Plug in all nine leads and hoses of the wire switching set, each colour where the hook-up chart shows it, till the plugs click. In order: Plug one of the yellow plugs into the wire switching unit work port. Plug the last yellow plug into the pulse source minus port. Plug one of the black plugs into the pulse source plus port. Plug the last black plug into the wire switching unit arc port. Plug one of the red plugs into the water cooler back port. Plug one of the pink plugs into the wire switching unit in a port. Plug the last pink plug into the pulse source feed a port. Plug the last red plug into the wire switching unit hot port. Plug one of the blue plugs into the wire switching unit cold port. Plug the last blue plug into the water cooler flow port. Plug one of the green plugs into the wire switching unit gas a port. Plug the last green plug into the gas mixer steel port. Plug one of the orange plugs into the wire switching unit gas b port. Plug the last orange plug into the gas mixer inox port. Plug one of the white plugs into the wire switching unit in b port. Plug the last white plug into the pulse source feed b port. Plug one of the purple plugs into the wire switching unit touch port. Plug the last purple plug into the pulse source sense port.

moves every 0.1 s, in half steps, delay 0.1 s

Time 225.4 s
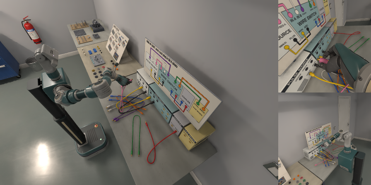C549 R479714467556565550562507422007t515531624i516560625m507546562r490543556l478542551e439651388

R557586479484508513500t504527490i505475489e517540517
R563584481484510513500t504530487i505472486e522562517
R570582483484512513500t505534485i506468484e521566518
R576578486485512511500t505537482i507465481
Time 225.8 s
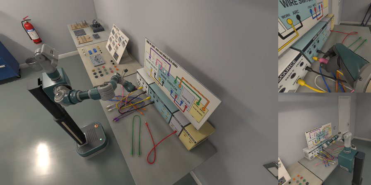C549 R492733462552576539556504417006t516532624i516560625m507546562r490543556l478542551e443661391

R580572491488510510500t506539480i507464479
R581562500491508507500
R582550509493508506500
R567530514
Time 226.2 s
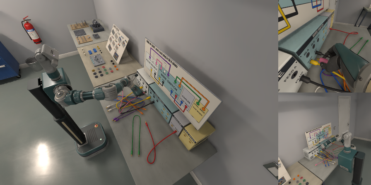C549 R510748460548583528550500413005t516532624i516560625m507546562r490543556l478542551e446672399

R547512517
R523500513
R508496507
Rt506535483i507466482
